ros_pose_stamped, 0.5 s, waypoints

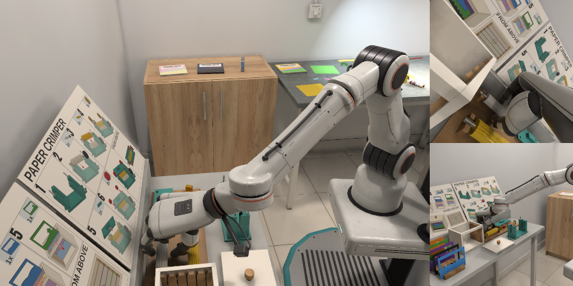R 687 366 41, 29 -18 -94, 95 19 26, 18, tips 21 39 177, 22 94 178, 9 62 105, -14 57 94, -30 55 85. Base. Camera 511 891 678, 8 -85 -53, -100 -9 -1
pose: {position: {x: 0.6868, y: 0.3658, z: 0.0409}, orientation: {x: 0.635, y: 0.752, z: 0.024, w: 0.174}}
gripper: {position: 0.0179}
thumb: {thumb_x: 0.0213, thumb_y: 0.0385, thumb_z: 0.1765}
index: {index_x: 0.0216, index_y: 0.0936, index_z: 0.1778}
middle: {middle_x: 0.0091, middle_y: 0.0618, middle_z: 0.1054}
ring: {ring_x: -0.0142, ring_y: 0.0569, ring_z: 0.0939}
little: {little_x: -0.0300, little_y: 0.0555, little_z: 0.0845}
base: {forward: 0.0000, left: 0.0000, turn_left: 0.000}

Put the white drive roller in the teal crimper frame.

pose: {position: {x: 0.6867, y: 0.3658, z: 0.0416}, orientation: {x: 0.635, y: 0.752, z: 0.025, w: 0.174}}
gripper: {position: 0.0100}
thumb: {thumb_x: 0.0214, thumb_y: 0.0438, thumb_z: 0.1765}
index: {index_x: 0.0216, index_y: 0.0896, index_z: 0.1778}
middle: {middle_x: 0.0090, middle_y: 0.0617, middle_z: 0.1054}
ring: {ring_x: -0.0143, ring_y: 0.0570, ring_z: 0.0941}
little: {little_x: -0.0295, little_y: 0.0555, little_z: 0.0845}
base: {forward: 0.0002, left: 0.0000, turn_left: 0.000}
